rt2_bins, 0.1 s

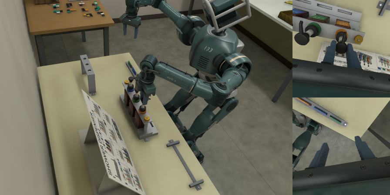R 398 -351 231, 0 0 -100, 67 -74 0, 63. L 535 188 208, 2 -1 -100, 1 100 -1, 25. Base. Camera 908 898 995, -34 -63 -69, -91 40 9

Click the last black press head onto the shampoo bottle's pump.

0 128 128 128 128 128 128 109 128 128 128 128 128 128 255 128 128 128
